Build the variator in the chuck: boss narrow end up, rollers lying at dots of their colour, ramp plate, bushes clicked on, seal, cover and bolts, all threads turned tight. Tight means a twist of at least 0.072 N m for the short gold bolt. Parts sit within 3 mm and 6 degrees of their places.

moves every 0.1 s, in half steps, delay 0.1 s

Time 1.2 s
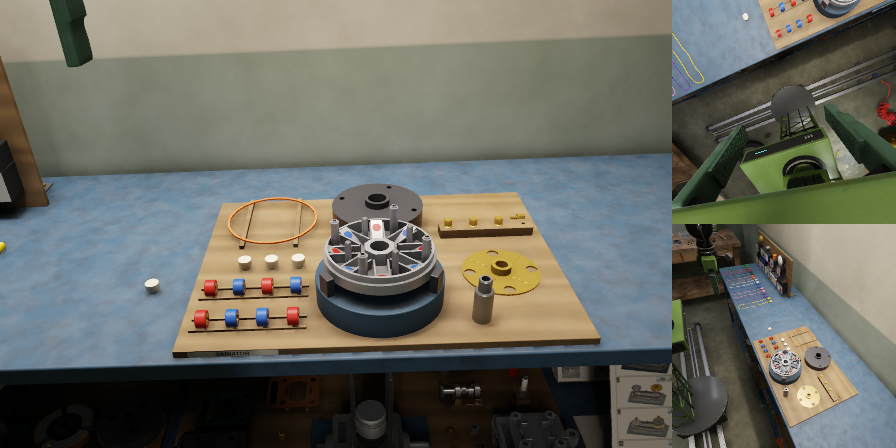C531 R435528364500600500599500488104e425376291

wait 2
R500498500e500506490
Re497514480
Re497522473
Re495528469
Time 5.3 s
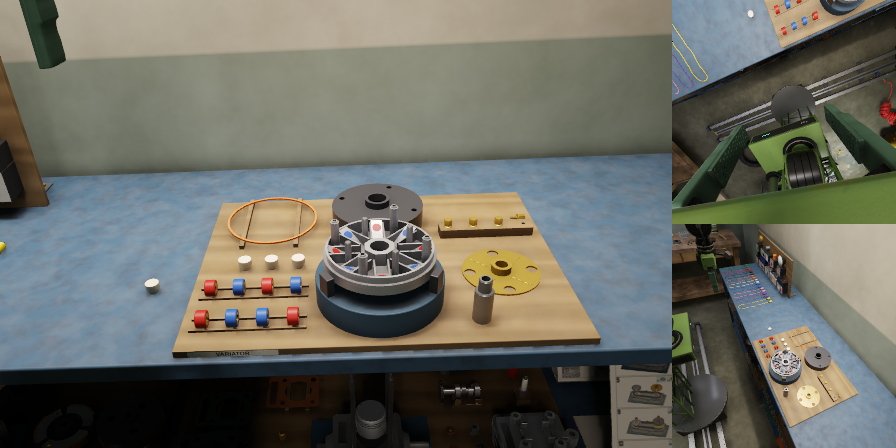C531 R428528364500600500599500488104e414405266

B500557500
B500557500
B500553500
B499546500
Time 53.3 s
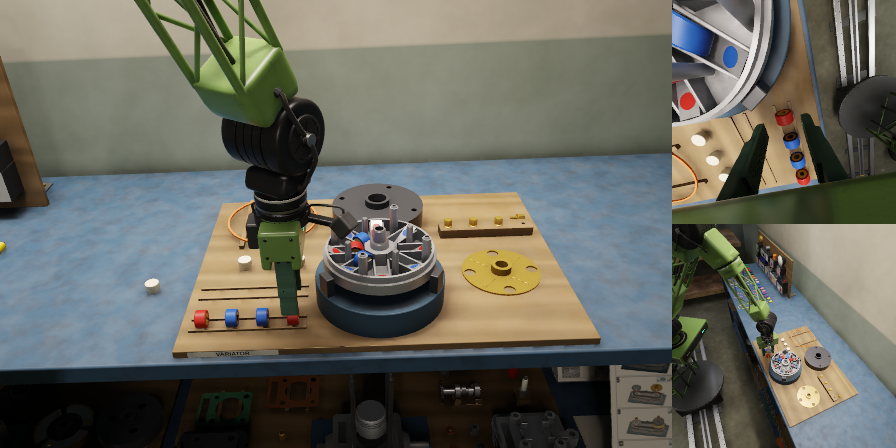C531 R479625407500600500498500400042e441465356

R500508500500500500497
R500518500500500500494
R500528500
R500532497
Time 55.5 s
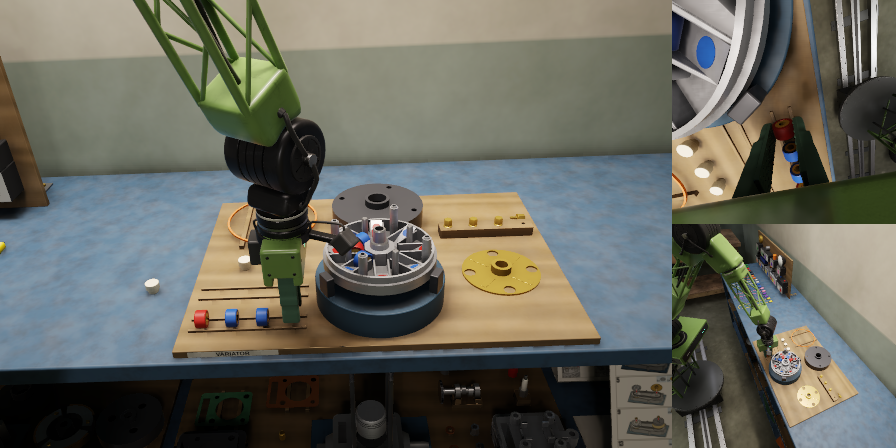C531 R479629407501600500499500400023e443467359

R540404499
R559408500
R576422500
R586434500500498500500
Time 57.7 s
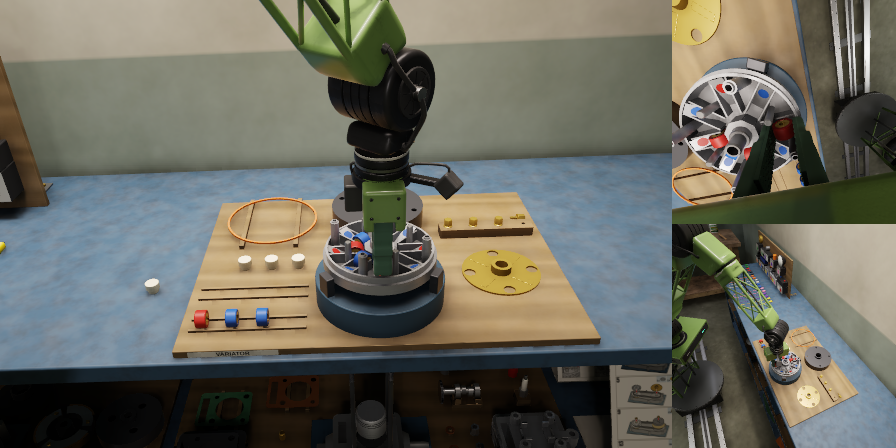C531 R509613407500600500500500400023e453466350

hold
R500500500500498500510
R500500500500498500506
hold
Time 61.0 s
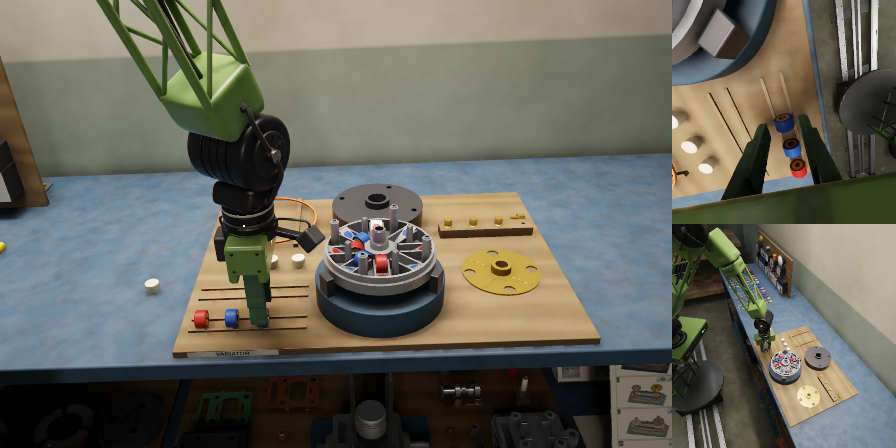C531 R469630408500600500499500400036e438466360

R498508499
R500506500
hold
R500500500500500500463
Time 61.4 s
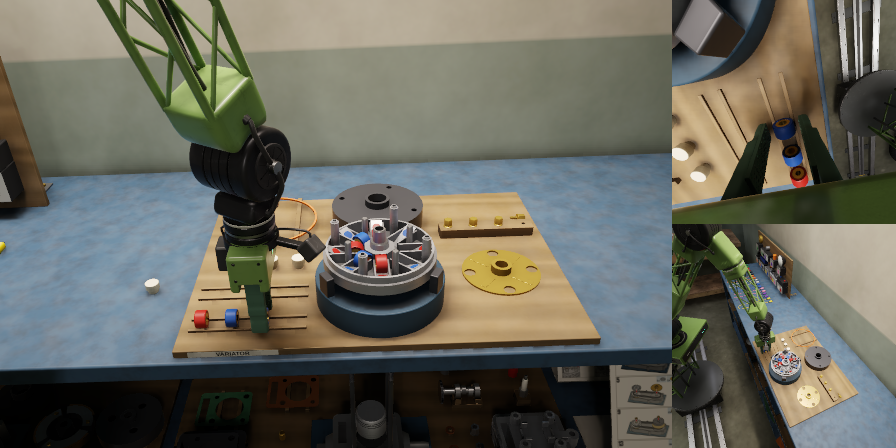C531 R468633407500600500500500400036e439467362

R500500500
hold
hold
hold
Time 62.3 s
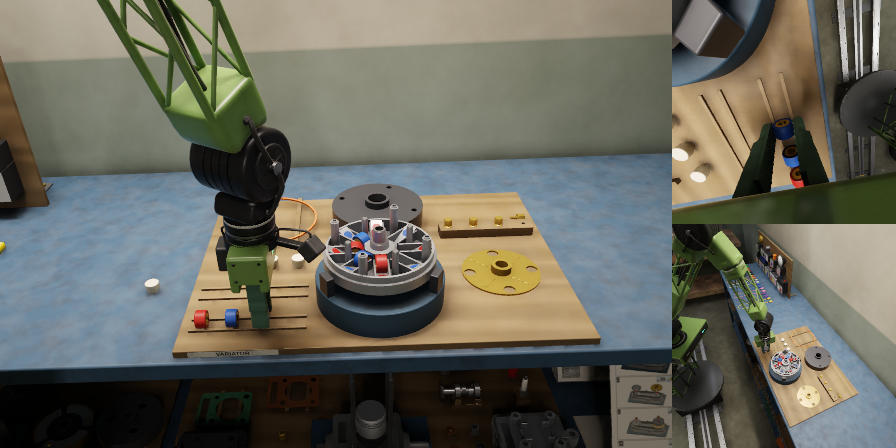C531 R468632407500600500500500400023e439467362

R519448501500488500500
R535432503500480500500
R554424504500472500500
R568428505498466499500
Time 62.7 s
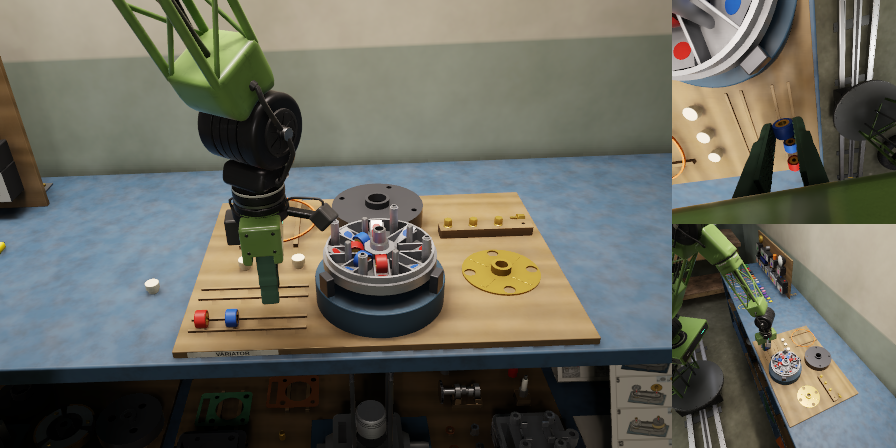C531 R475618408500600501514501401023e437461353

R577436506498462499500
R581442507500462500500
R587450509500460500500
R590456508500460500500
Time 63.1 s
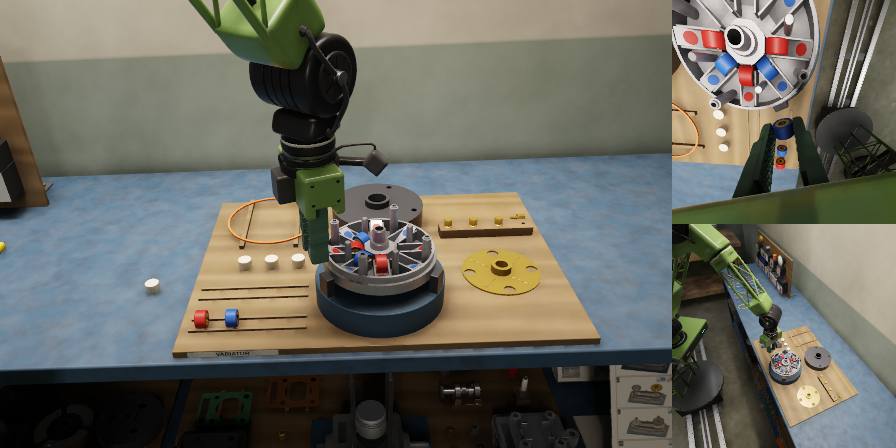C531 R490607409500600500538500407023e440460348

R595464509500462500500
R596472507501464498500
R587494506501470498500
R573514505500476500500
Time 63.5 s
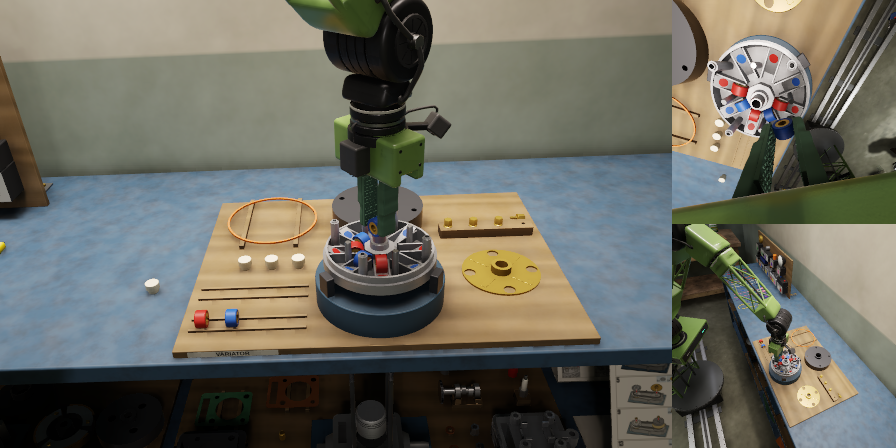C531 R511600411500600500562500422023e448462346

R546536504498482499500
R523550502500488497500
R506544502
R502530501
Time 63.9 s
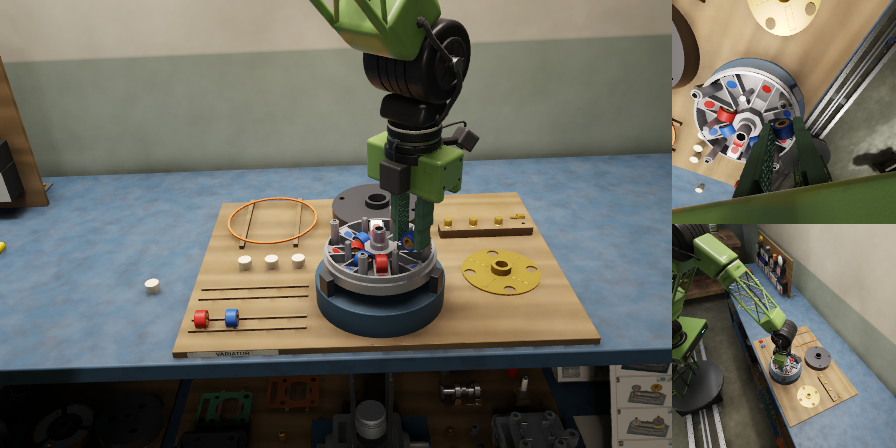C531 R519608411500600500571500429023e456468350

R500514500
hold
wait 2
R498502499
R498506499
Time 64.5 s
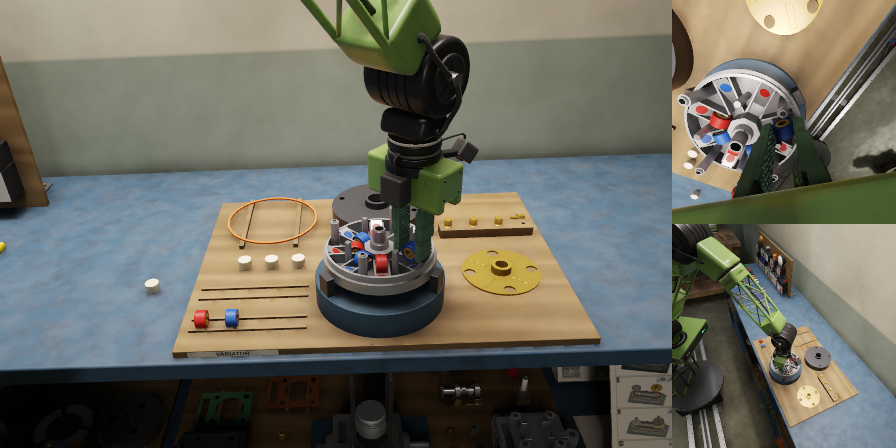C531 R519610411500600500571500429023e458470351

R500506500
R499508502
R500508500
R500508500
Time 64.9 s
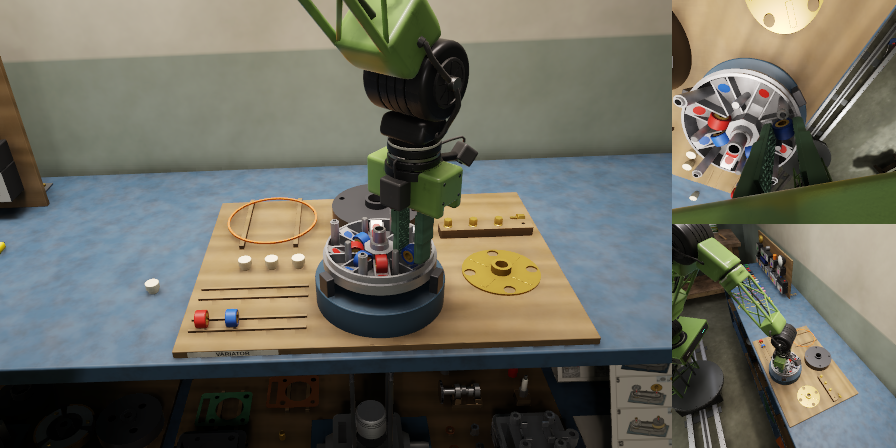C531 R519612411500600500571500429023e458470352

R500506500
hold
R500500500
hold
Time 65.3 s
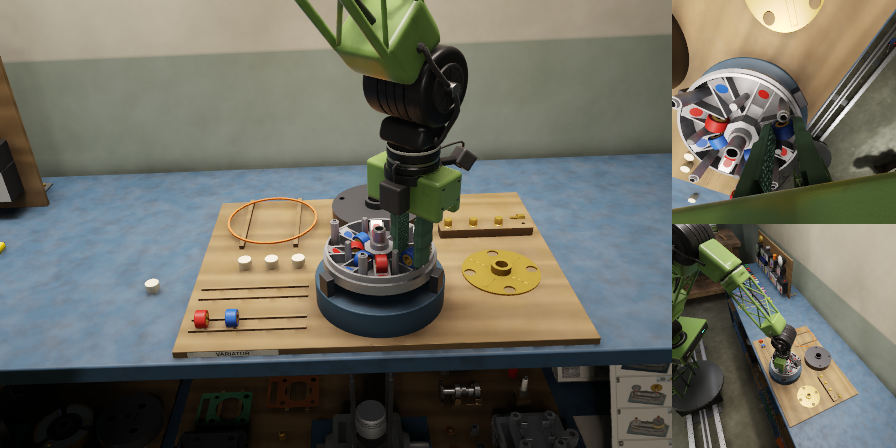C531 R519613411500600500571500429023e459471352

R500500500500500500510
R500500500500500500506
hold
hold
R500500500500500500510
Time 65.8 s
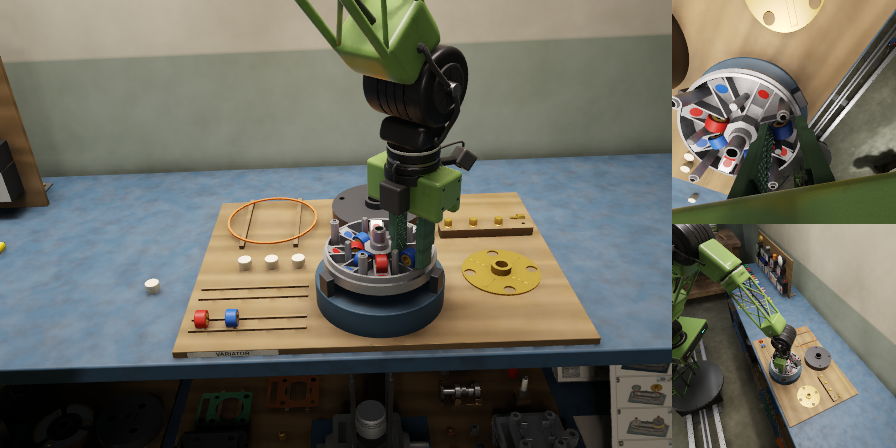C531 R519613411500600500571500429029e459471352

R500498500
R500494500
R500486500
R500476500
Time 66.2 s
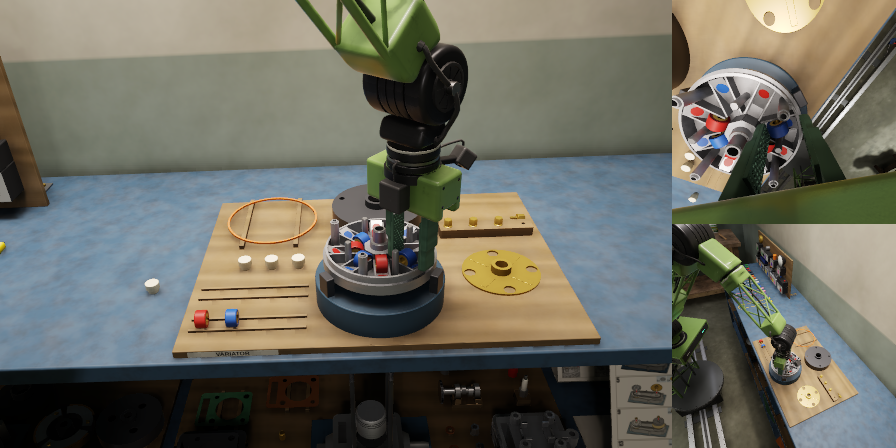C531 R519612411500600500571500429039e458470352

R493462500500502500500
R483452500500506500500
R454456496500514500503
R425472495500520500500
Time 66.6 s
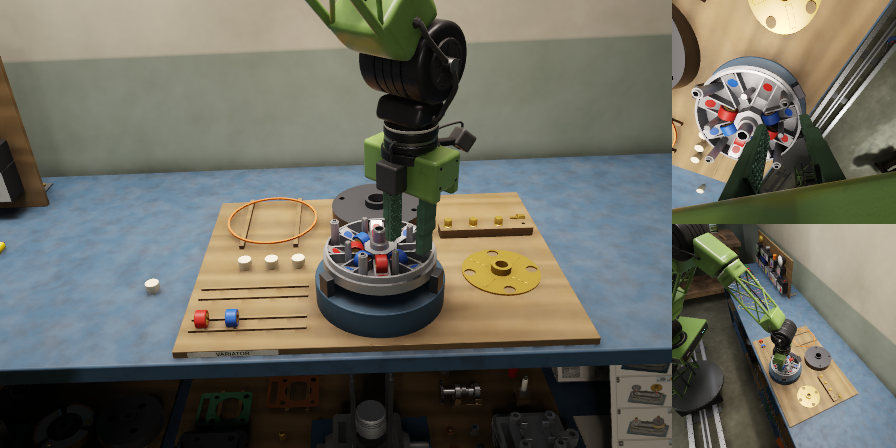C531 R518605411500600500569500428039e455467349

R406488494500524500500
R399502494499528502500
R396512494499532502500
R397520495502532501500
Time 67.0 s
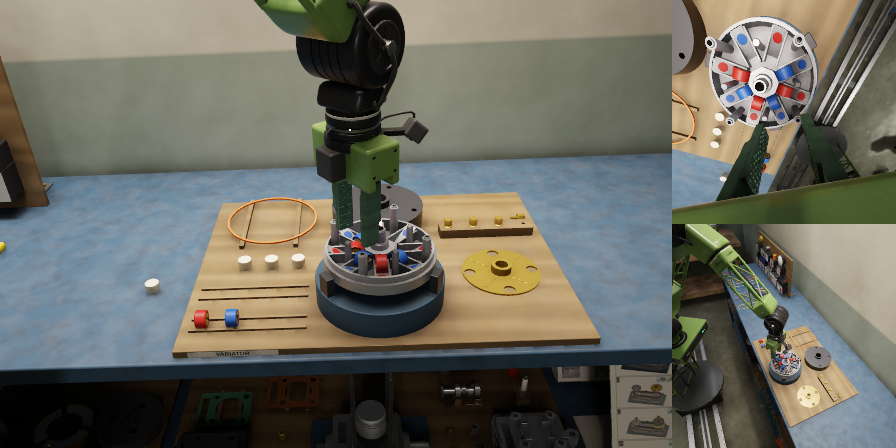C531 R499602410500600500556500417042e443460346

R397522495502534501500
R399526494499534502500
R399532494499534502500
R401536493500532500500
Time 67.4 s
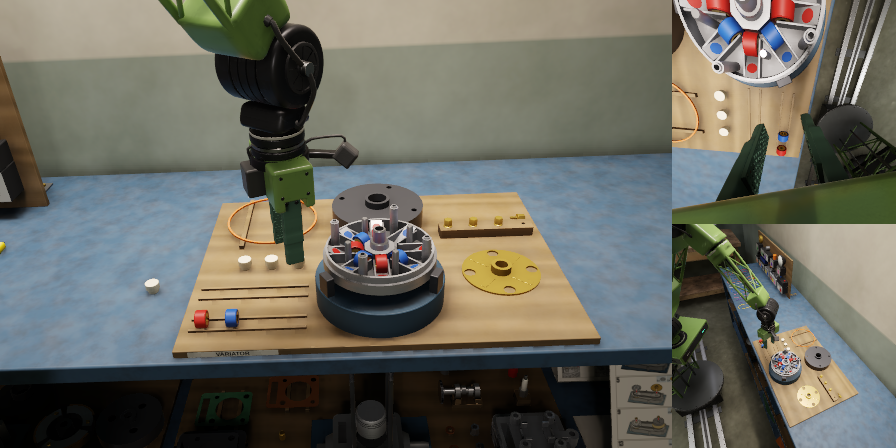C531 R477607409500600500533500406042e432457347

R403540495500530500500
R407546495500528500500
R423550494500522503500
R441550497500516503500
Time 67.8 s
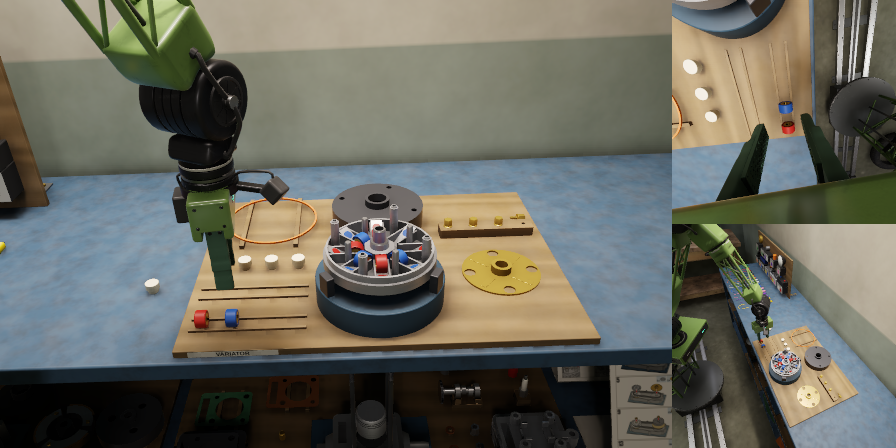C531 R456615408501600500511500401042e424456351

R468542499500510500500
R487528501500506500500
R498516499
hold
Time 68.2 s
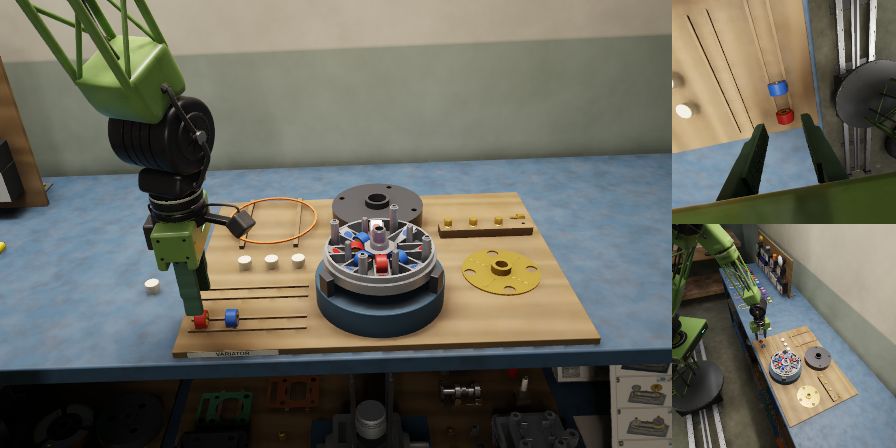C531 R448624408500600500502500400042e423459358

hold
hold
hold
R500506500500500500497
R500516500500502500494
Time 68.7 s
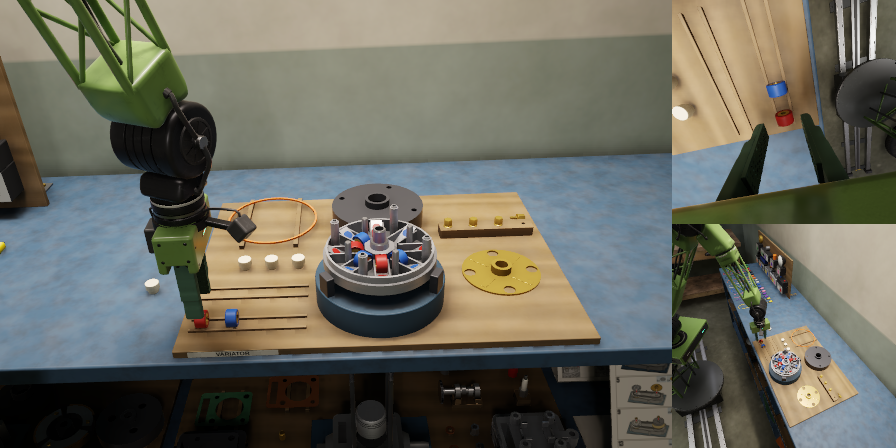C531 R448625408500600500502500400042e423460358

R500528500
R498532499500502500500
R498528499500502500500
R500518500500502500500
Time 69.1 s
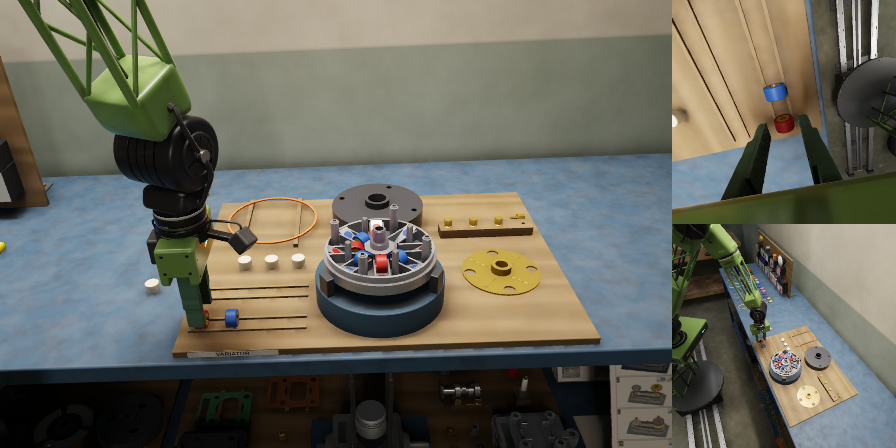C531 R448631407500600500500500400036e426463363

R500510500
hold
R498502499
R500500500500500500463
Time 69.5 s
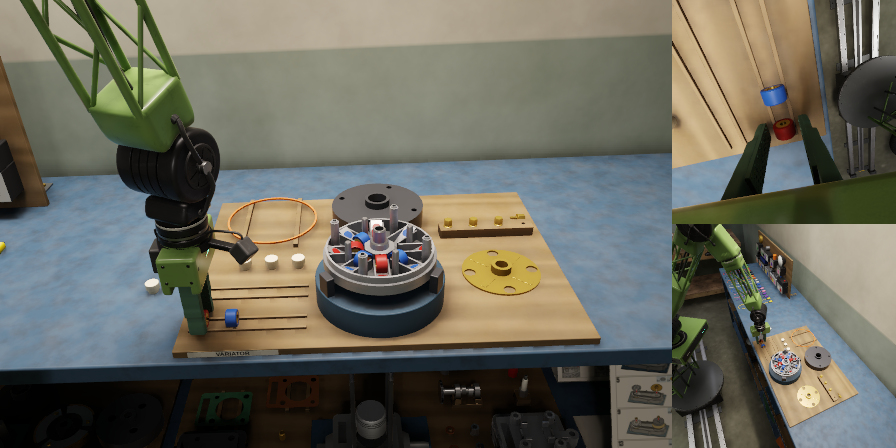C531 R448633408500600500499500400036e426464364

R500500500
hold
hold
hold
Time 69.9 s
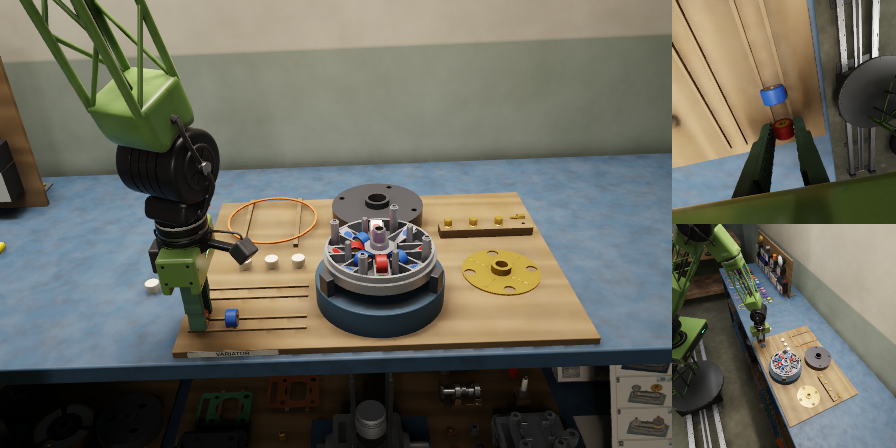C531 R447633407500600500499500400024e426464364

hold
hold
hold
R502486501500498500500
R507468500500494500500
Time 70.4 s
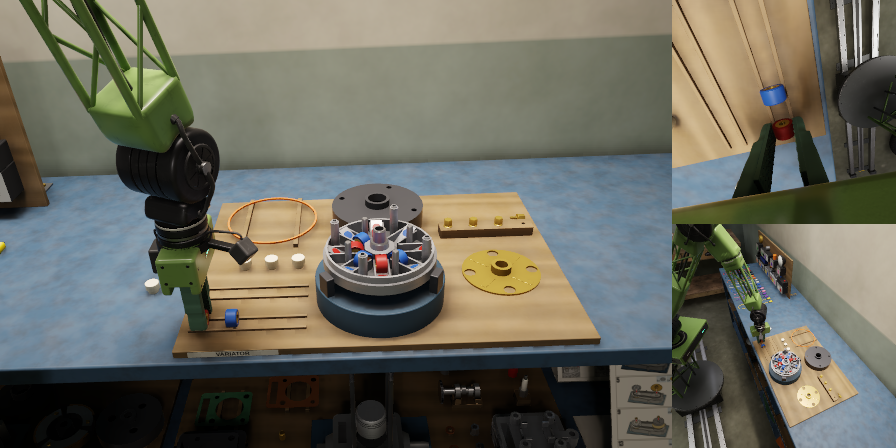C531 R447633407500600500499500400023e426464364

R529446504500480500500
R556434511500466500500
R576432515500454500500
R587438516500446500500
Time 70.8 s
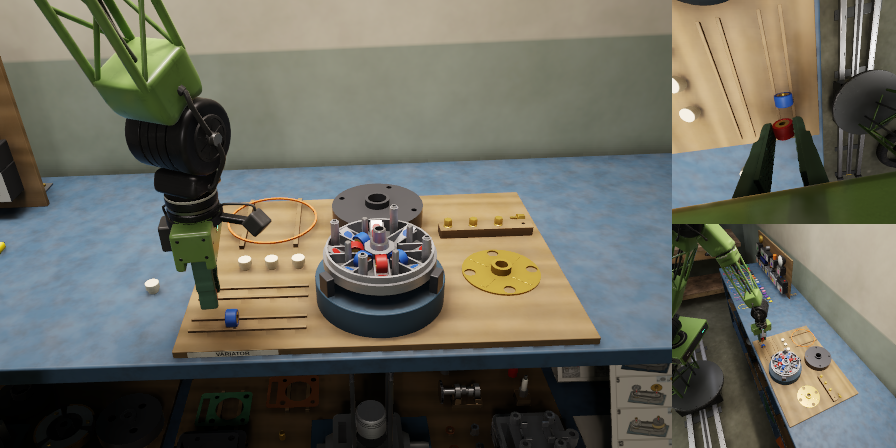C531 R454622408500600500514500401023e426460357

R596448517500440500500
R599454519500438500500
R599460519500436500500
R602462519501434498500
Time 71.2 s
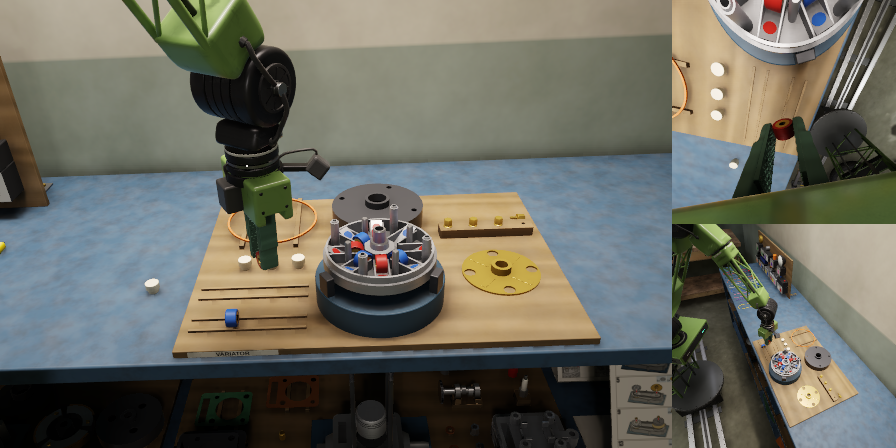C531 R474610412499600500554500416023e433458351

R605468519501432498500
R605472519501434498500
R606478520501438498500
R606484520498440499500
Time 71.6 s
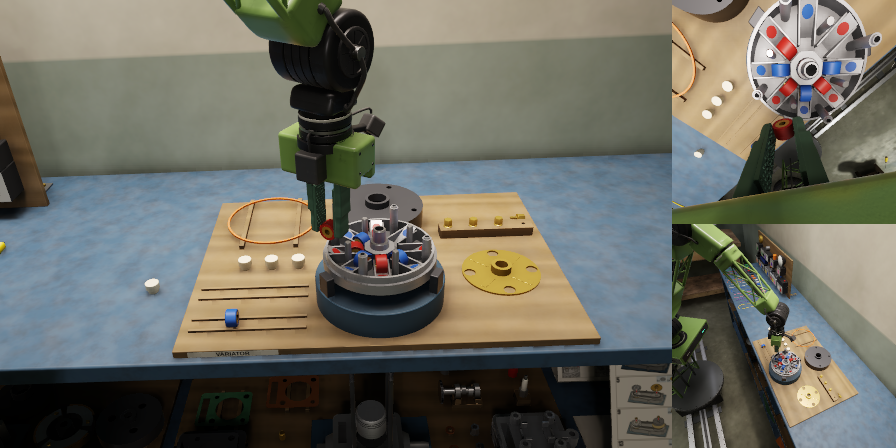C531 R499602417499600500590501456023e445463350

R602494519498446499500
R596508517501454498500
R569528513501466498500
R541544508501478498500
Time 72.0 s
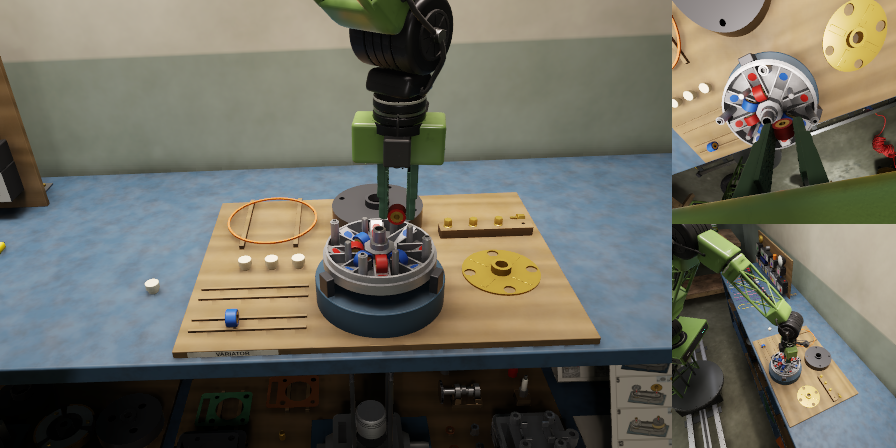C531 R518602420499600500599501489023e455469353

R517544504500488500500
R504532501
R500518500
hold
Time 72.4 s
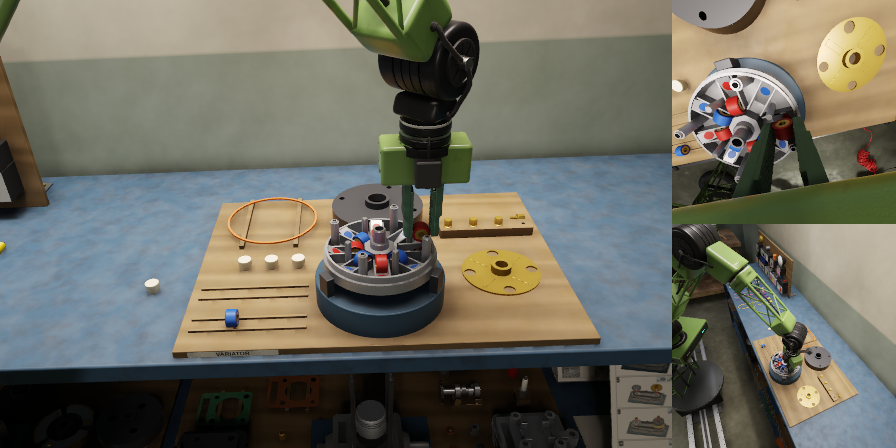C531 R523610421499600500600501500023e461475357

hold
hold
hold
R500504500
R500508500
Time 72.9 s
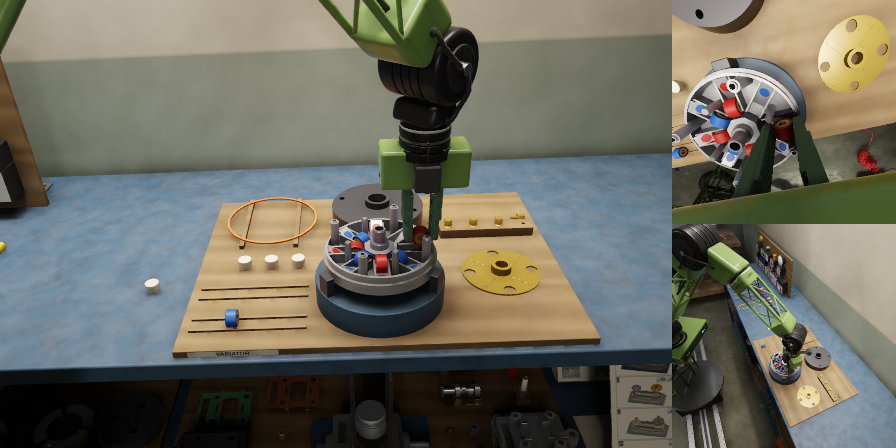C531 R523611421500600500600500500023e461474357

R500512500
R500510500
R500506500
R500502500
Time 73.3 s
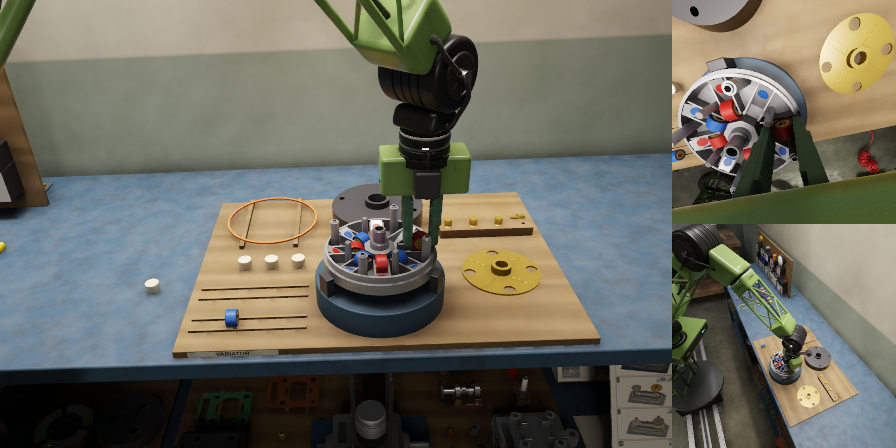C531 R523613421500600500600501500023e462475358

hold
hold
R500500500500500500510
R500500500500500500506
hold
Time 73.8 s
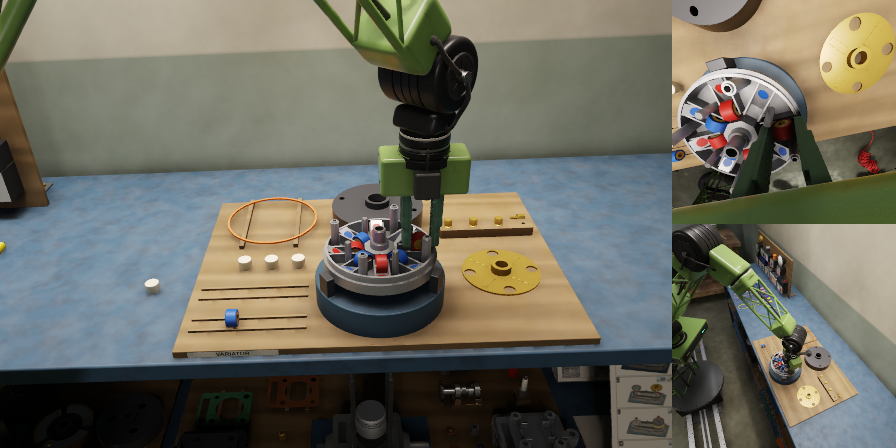C531 R523613421499600500600501500032e462475358

hold
R500500500501500498510
R500498500
R500490500500500500500
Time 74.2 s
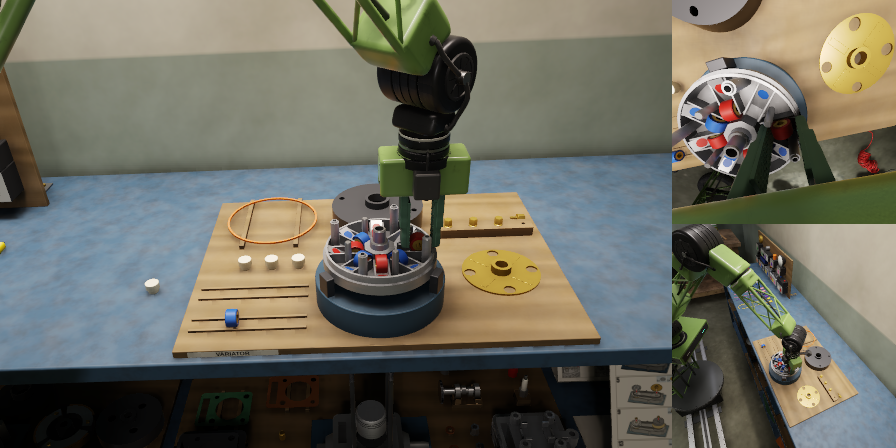C531 R523613421500600500600500500033e462475358

R502482501
R498470499500498500500
R491456499500492500500
R470452493500480500500
